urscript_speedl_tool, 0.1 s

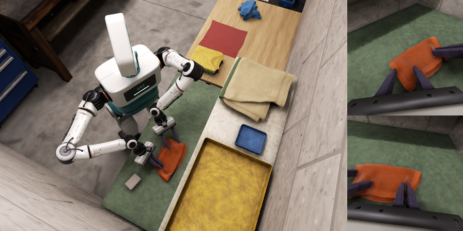R -86 1270 289, 57 77 -30, -47 0 -88, 8. L -12 1262 419, 37 77 -52, -82 0 -58, 58. Base. Camera 1298, -1 90 44, 100 1 0

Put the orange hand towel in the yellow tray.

speedl(in_tool([0.000, 0.000, 0.000, 0.00, 0.00, 0.00]), a=5) # right
rq_move(246) # right
speedl(in_tool([0.030, 0.027, 0.024, -0.03, 0.03, 0.01]), a=5) # left
rq_move(146) # left
set_base([0.000, 0.000, 0.00])
